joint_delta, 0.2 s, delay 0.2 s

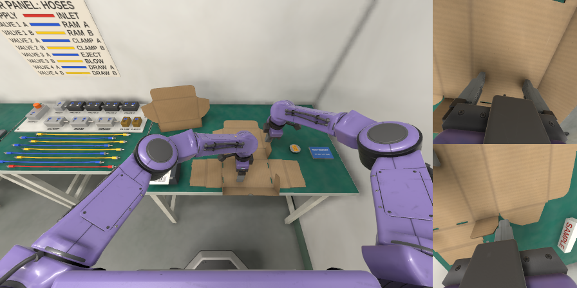R joints 96 28 52 61 -52 -65 -44, 649 -255 67, 14 0 -99, 99 -1 14, 0. L joints 87 -16 54 51 -49 -73 -8, 505 -105 15, 0 0 -100, -100 1 0, 83. Torso joints 770. Base. Head 0 52. Camera 123 1 700, 62 0 -79, 0 -100 0

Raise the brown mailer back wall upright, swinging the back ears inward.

R517515490539490508517500 L491495496491497504497501 B500500500 E500499
